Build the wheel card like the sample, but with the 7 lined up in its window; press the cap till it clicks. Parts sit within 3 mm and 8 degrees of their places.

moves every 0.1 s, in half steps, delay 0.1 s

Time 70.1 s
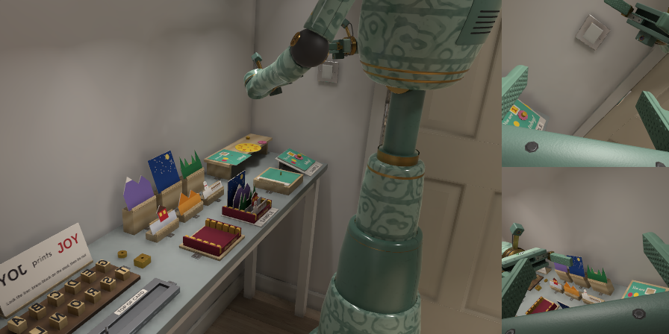C522 R555553669403508477479516596110e670543644 L532574637545507589585465460110e536536531

hold
B500502503
B500509510
B500518521
B500527531
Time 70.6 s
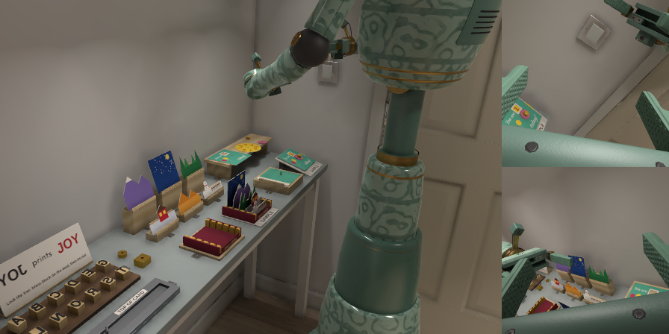C522 R553553668403507476477516596110e668543643 L530574635544507590585466461110e535536529

B500535539
B500541545
L498500496 B499544550
B499546553
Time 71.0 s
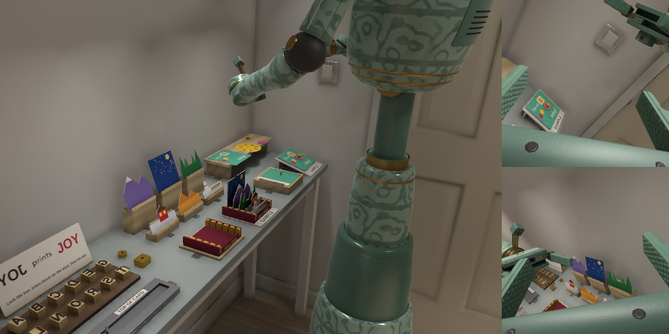C522 R528553645408508463464516592110e645543637 L510574610531507595590465473110e530536505

B499546553
B499544550
B499540546
B499534538
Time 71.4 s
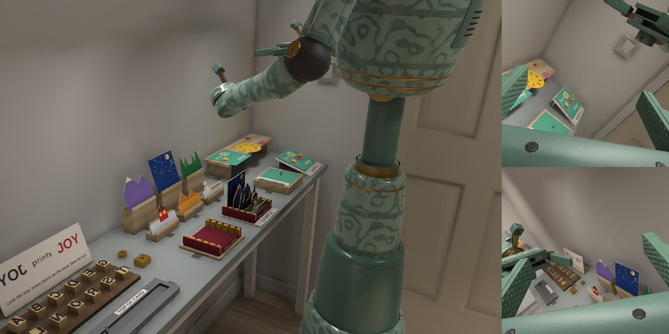C522 R509553621413508451453516587110e628543630 L495574584518507598593465485110e529536486

R505498504 B500527530
B500518521
B500508510
hold
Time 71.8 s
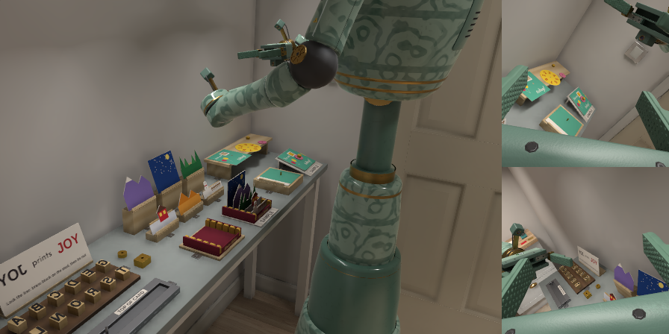C522 R499553605417508444446516583110e616543623 L488574567511507599593465492110e530536470

hold
hold
hold
hold
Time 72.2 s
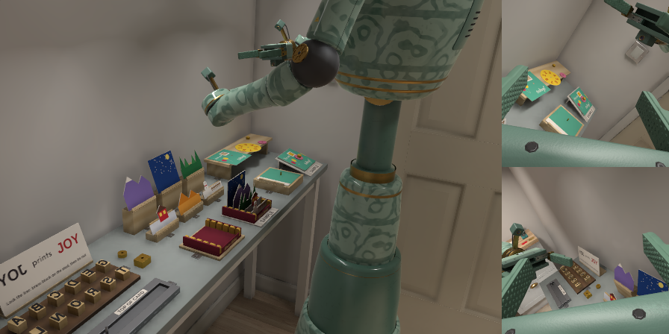C522 R499553606417507444446516582110e615543623 L489574568511507599594465492110e530536469

R500500520509502494500 L514516488498500496500
R503502550521502488500 L532534481494500491500
R507502578533502482500 L553554469491498486500
R508504593541502476500 L564566461489498482500
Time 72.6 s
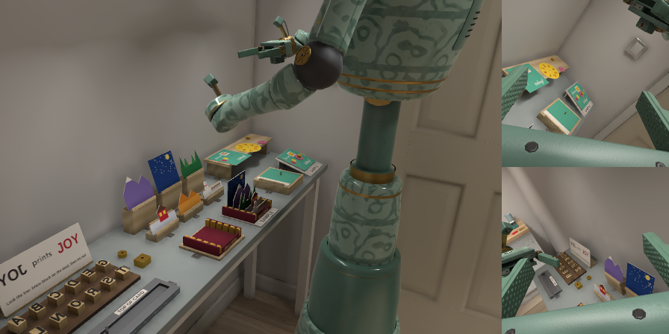C522 R499553612417517446447511584110e616541628 L493578565511509599592461493110e532536468

R506504602546502472500e493454590 L572570454487498480500
R507504605547500470500e486452582 L573568452487498480500
R508504606547498470500e479450574 L575564449487498480500
R509504609547498470500 L579560447487500480500
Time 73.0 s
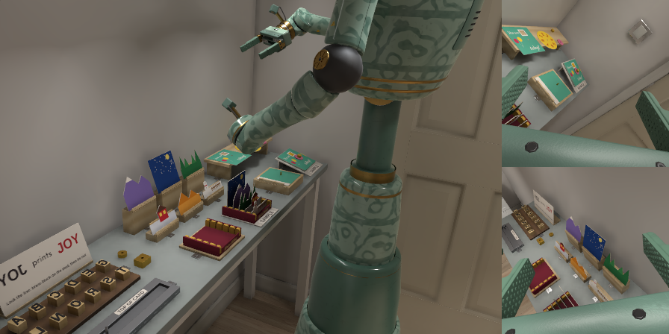C522 R501554634424549458448493585110e615532646 L507593555511516598586448499110e540536464

R510504607544498471500 L576552452488500483500
R510504607544496471500 L570546457488500483500
R510504607544494468500 L555534466491500486500
R511504608544494468500 L539522474494500491500
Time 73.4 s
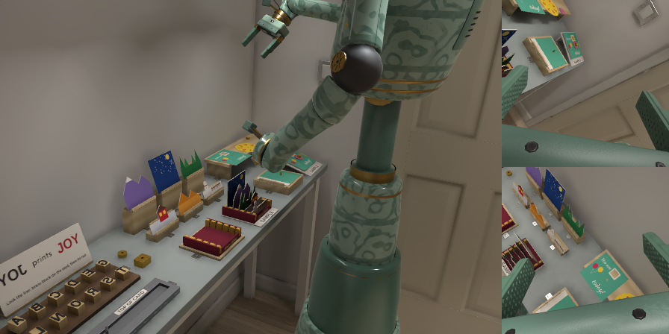C522 R503555656438575476443478579110e609522658 L522604546513523596578438504110e548536459

R511504608542494467500 L520510487
R511504606542494467500 L508504496498500499500
R511502598538494469500
R511502588534494471500
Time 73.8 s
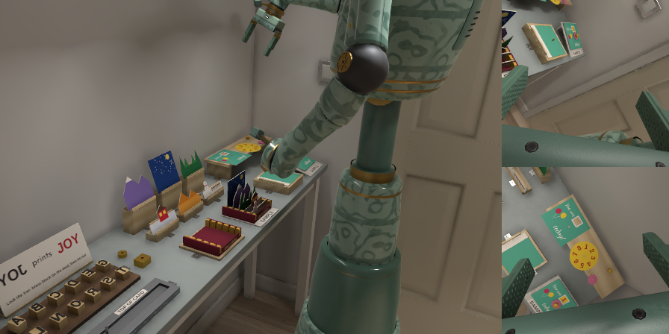C522 R505556679458591499433470568110e600513665 L526606543513525596577436506110e551535458

R509500569527494478500
R504500548520496483500
R502500524
hold
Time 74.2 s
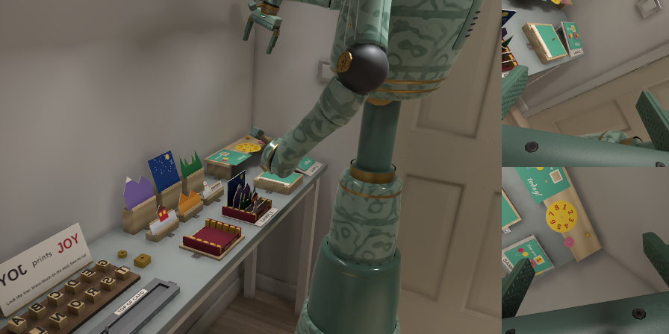C522 R507556692472595514426470560110e592508666 L526606543513525596577436506110e551535458

hold
hold
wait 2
R500504500 L500502500
R500510500e498516496 L500510500e500510500
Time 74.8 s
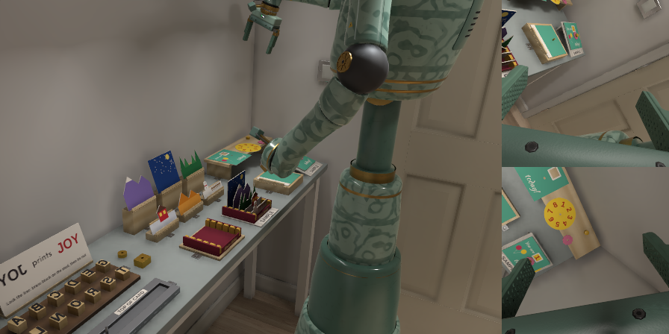C522 R507557692472595514426469560110e592508666 L526606543513525596577436506110e550535458

R501518498e498526496 L500518500e500520497
R501526498e498534499 L500526500e500528497
R500530500e498536499 L501532498e500534497
R500540500e498542499 L501540498e500540500
